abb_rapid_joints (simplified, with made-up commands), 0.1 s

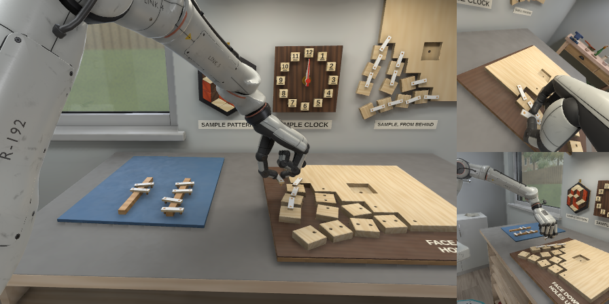R joints 44 26 89 -51 57 62, 485 -527 70, 5 5 -100, -18 -98 -6, 0, tips 25 51 155, 26 80 156, 9 64 89, -15 60 80, -31 59 73. Torso joints 524. Base. Camera -145 -185 389, 90 -28 -32, -30 -95 -1
MoveAbsJ [44.3,25.9,89.4,-51.2,56.6,62.4], v10, fine, tool0;
g_MoveTo 0.0;
Set_thumb [24.6,51.2,155.0];
Set_index [26.4,79.9,156.4];
Set_middle [9.3,63.9,89.3];
Set_ring [-14.5,60.2,80.0];
Set_little [-30.9,59.1,72.6];
Set_torso [524.4];
Set_base [0.0,0.0,0.0];

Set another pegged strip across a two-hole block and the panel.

MoveAbsJ [47.2,32.5,79.4,-53.4,65.0,63.0], v400, fine, tool0;
Set_thumb [25.3,57.7,152.3];
Set_index [27.2,75.0,153.8];
Set_middle [9.4,64.0,89.3];
Set_ring [-14.8,59.8,80.4];
Set_little [-30.2,58.7,72.9];
Set_base [-0.1,0.0,0.0];
